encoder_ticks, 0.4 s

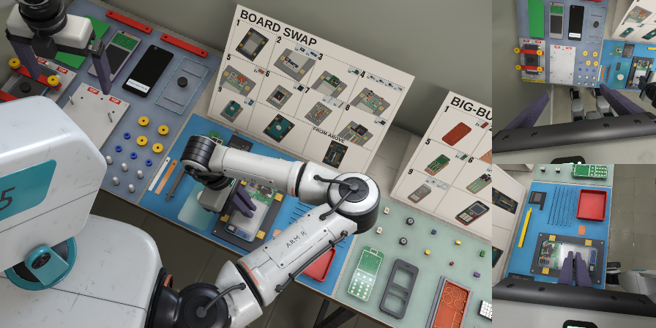R joints 95 45 -109 126 -100 101 5, 348 -276 894, 0 -43 -90, -97 22 -11, 6. L joints 131 25 -103 88 127 -97 61, 428 105 1168, 0 0 -100, 0 -100 0, 128. Torso joints 365. Base. Camera -85 -278 2031, 43 2 -90, 20 -98 7
3132,2562,808,3481,907,3195,2107,6,3541,2337,878,3051,3489,941,2741,128,365,0,0,2048

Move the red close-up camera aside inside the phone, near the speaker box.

3113,2559,800,3480,895,3185,2123,8,3541,2337,878,3052,3489,941,2742,128,365,0,0,2048
